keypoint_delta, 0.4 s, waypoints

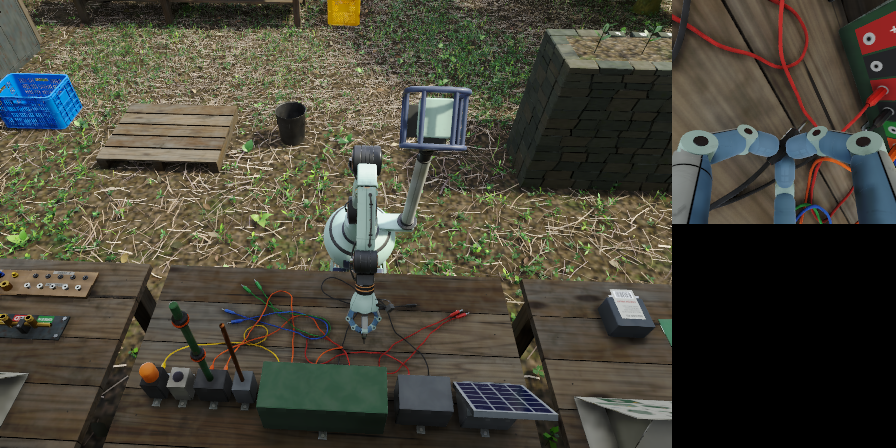R 89 1312 713, -1 85 -52, -87 -26 -42, 10, tips 0 -14 132, 10 5 131, -11 7 132. Base. Camera 1359, 0 74 67, 100 0 0

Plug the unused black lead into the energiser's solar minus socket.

R507483482473496491490498499t500506496i499499500m506492494 B500500500
